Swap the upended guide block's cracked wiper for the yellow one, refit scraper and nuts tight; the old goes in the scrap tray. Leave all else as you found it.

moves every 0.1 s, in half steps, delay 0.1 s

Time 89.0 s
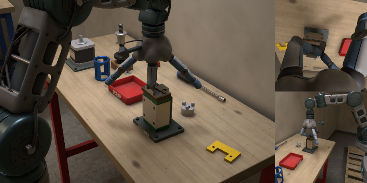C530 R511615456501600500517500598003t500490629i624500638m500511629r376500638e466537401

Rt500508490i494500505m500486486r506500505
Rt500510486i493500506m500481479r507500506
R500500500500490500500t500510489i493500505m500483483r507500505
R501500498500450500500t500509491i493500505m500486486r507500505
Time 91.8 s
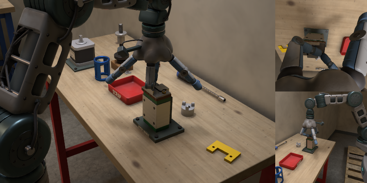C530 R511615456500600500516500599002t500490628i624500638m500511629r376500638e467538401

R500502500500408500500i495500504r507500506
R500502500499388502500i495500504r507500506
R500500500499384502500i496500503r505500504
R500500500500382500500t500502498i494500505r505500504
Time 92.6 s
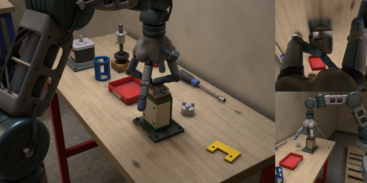C530 R511615456499600500402499518002t500490627i613500647m500511628r388500648e467539400

R500500500500394500500i497500502m500495497r504500502
R500500500500442500500t500501499i501500500m500498499r500500499
R500500500501500498500t500499500i502500498m500501500r497500498
R500500500501558498500t500497500m500504500
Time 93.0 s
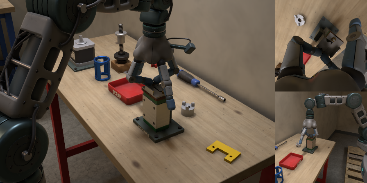C530 R511615456500600500408500462002t500490627i611500649m500511628r392500650e468540400

R500500500500600500500t500496500i501500499
R500500500500616500500i503500497r497500498
R500500500500618500500i505500496r493500494
R500500500500618500500i509500493r490500493
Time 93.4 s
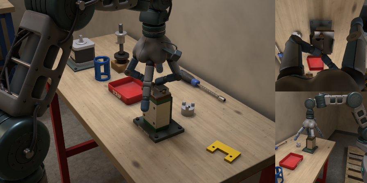C530 R511615456500600500405500532010t500486627i614500647m500514628r388500647e467539400

R500500500500618500500i508500493r491500493e501502498
R500500500500618500500r494500495
R501500498502616501500t500505500i504500496m500495500r496500497
R499500502502606501500
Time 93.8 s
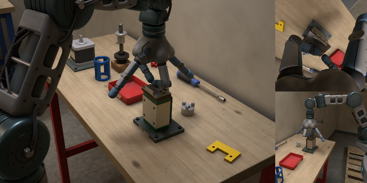C530 R511615456500600500465500594010t500486627i622500640m500514628r378500640e467539400

R500500500500590500500t500505500m500495500
R500500500500554500500t500501500m500499500
Rt500501498i499500500m500497497r501500500
Ri497500502r503500502
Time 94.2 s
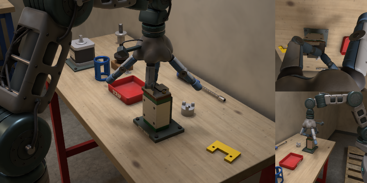C530 R511615456500600500519500598002t500490628i624500638m500511628r376500639e467537401

Rt500503498i495500504m500496497r505500504
R500500500500492500500i495500504r505500504
R500500500500452500500t500503498i496500504m500496497r504500504
R500500500500406500500t500503497i495500504m500495496r505500504
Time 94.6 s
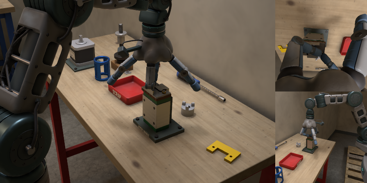C530 R511615456500600500512500599002t500490628i619500642m500511628r381500642e467537401

R500500500500386500500i494500505m500494495r507500505
R500500500500382500500t500504497i493500505r507500505
R500500500500382500500t500504496i493500505r507500505
R500500500498382499500t500505496i493500505m500493494r507500505
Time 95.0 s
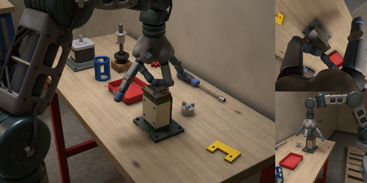C530 R511615456500600501426499567002t500490628i612500648m500510628r389500648e467538400

R500502500498382499500i493500505r507500505e501512496
R500500500500384500500t500505495i494500504m500492493r507500504
R500500500500384500500
R500502500500394500500t500504497i499500500m500494495r501500501
